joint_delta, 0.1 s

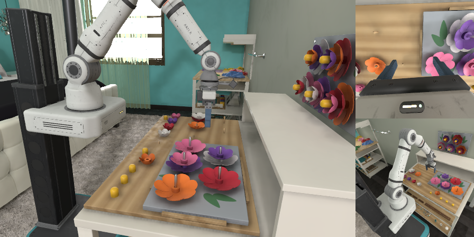R joints 1 31 108 0 38 -2, 630 -7 875, 0 0 -100, 3 -100 0, 94. Torso joints 488. Base. Camera 647 -823 1148, -16 94 -32, 99 17 1

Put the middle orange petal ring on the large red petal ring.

R443488528495484576500 B500500500
